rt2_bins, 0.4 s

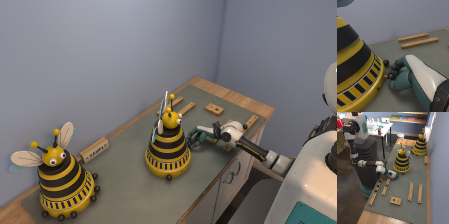R 522 -260 39, 32 66 -68, 91 -41 4, 18, tips 15 29 124, 24 62 125, 6 62 125, -10 43 56, -22 42 51. Base. Camera 46 447 928, 51 -58 -63, -76 -65 -1

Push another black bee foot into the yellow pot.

0 129 131 128 128 128 128 246 128 128 128 128 128 128 128 128 128 128 128 128 128 128 128 128 128 128
